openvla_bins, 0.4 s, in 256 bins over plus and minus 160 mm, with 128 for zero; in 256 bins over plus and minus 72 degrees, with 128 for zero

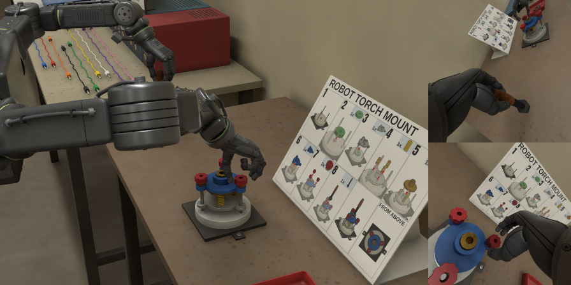R 60 72 1145, 3 89 46, 94 -18 30, 38, tips 13 14 104, 19 65 106, 4 64 106, -9 35 51, -18 34 45. L -149 -175 1493, 2 89 46, -90 -18 39, 15, tips 14 -24 105, 19 -52 106, 3 -50 105, -10 -45 102, -23 -46 92. Base. Camera 715, -2 -89 -46

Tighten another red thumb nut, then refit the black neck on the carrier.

127 124 126 128 128 128 137 128 125 128 129 131 127 129 132 128 128 128 130 128 128 130 129 129 124 128 128 128 0 128 128 128 128 128 128 128 128 128 128 128 128 128 128 128 128 128 128
